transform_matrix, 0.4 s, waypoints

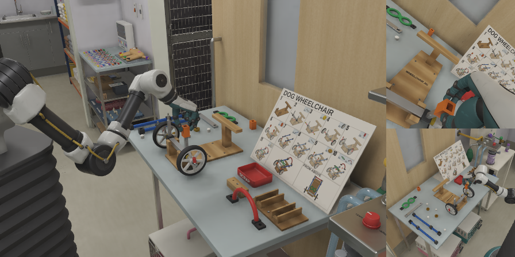R 526 -347 183, 1 1 -100, 85 -53 0, 19, tips 15 28 124, 23 62 126, 6 62 125, -10 43 56, -22 42 51. Base. Camera -450 -1059 734, 75 52 -42, 55 -83 -5
matrix: 0.530 0.848 0.008 0.526 0.848 -0.530 0.010 -0.347 0.013 0.001 -1.000 0.183; gripper: 0.019; thumb: 0.015 0.028 0.124; index: 0.023 0.062 0.126; middle: 0.006 0.062 0.125; ring: -0.010 0.043 0.056; little: -0.022 0.042 0.051
base: 0.000 0.000 0.000

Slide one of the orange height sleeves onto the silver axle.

matrix: 0.530 0.848 0.008 0.526 0.848 -0.530 0.010 -0.348 0.013 0.002 -1.000 0.160; gripper: 0.004; thumb: 0.017 0.047 0.118; index: 0.022 0.051 0.122; middle: 0.006 0.054 0.122; ring: -0.010 0.043 0.055; little: -0.021 0.041 0.052
